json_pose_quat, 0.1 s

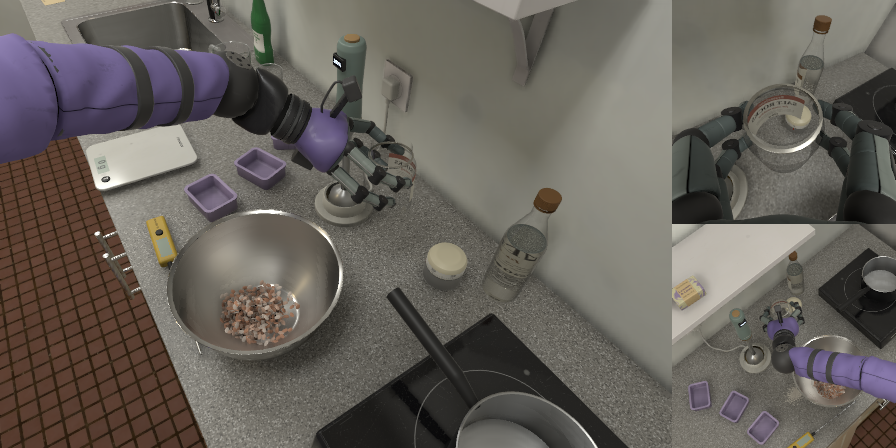R 613 542 1025, 85 -3 -53, 0 -100 7, 57, tips 19 -37 146, 18 37 146, -18 40 146, -18 -40 146. Camera 518 82 1432, 3 67 -75, 100 -2 2
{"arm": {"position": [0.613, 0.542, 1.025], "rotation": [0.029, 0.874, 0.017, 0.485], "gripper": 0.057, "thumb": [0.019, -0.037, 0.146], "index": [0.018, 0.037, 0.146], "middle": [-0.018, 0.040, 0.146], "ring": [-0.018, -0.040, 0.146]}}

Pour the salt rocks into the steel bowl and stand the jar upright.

{"arm": {"position": [0.624, 0.553, 0.992], "rotation": [0.021, 0.872, -0.042, 0.488], "gripper": 0.043, "thumb": [0.019, -0.009, 0.139], "index": [0.018, -0.004, 0.132], "middle": [-0.018, -0.002, 0.132], "ring": [-0.018, 0.001, 0.133]}}
